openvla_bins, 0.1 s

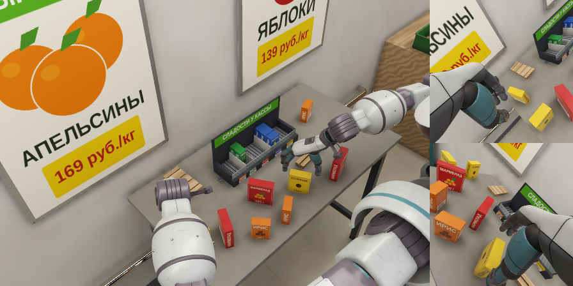R 332 98 1589, 4 71 71, -95 -19 25, 101, tips 21 -3 153, 34 119 155, 9 119 155. L -125 211 1312, 5 71 70, 41 63 -66, 20, tips 21 -38 153, 34 -78 154, 9 -79 155. Base. Camera 1338, -5 -71 -70

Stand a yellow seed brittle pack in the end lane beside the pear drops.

128 132 132 128 128 128 199 128 131 128 128 126 128 128 125 128 128 128 128 128 128 128 43 128 128 128 128 128 128 128 128 128 128 128 128
